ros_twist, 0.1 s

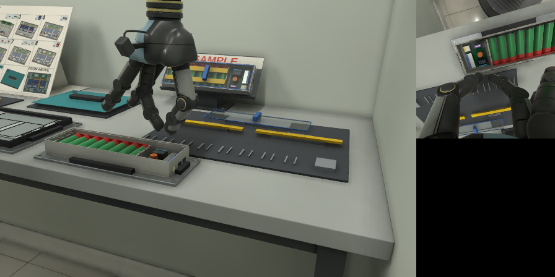R 566 81 76, -2 2 -100, -50 87 3, 7, tips 0 -16 176, 30 122 159, 0 14 178, -30 119 162. Base. Camera 397 -522 269, 37 86 -34, 92 -39 2

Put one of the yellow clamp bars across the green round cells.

twist: {linear: {x: 0.100, y: 0.096, z: 0.021}, angular: {x: 0.09, y: -0.03, z: -1.80}}
gripper: {position: 0.013}
thumb: {thumb_x: 0.000, thumb_y: 0.000, thumb_z: 0.000}
index: {index_x: 0.000, index_y: 0.000, index_z: 0.000}
middle: {middle_x: 0.000, middle_y: 0.000, middle_z: 0.000}
ring: {ring_x: 0.000, ring_y: 0.000, ring_z: 0.000}
cmd_vel: {linear: {x: 0.000, y: 0.000}, angular: {z: 0.00}}
